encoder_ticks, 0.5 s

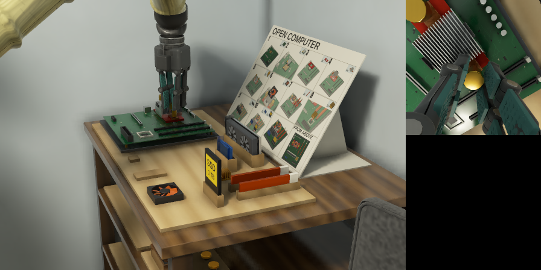R joints 126 9 34 83 -38 -57 30, 850 -45 94, 0 1 -100, 14 -99 0, 21. Torso joints 590. Camera -215 -1077 544, 71 62 -35, 66 -76 -1
3486,2155,2429,2988,1610,1398,2385,21,590

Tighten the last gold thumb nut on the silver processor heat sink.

3537,2053,2287,2987,1809,1454,3002,0,590
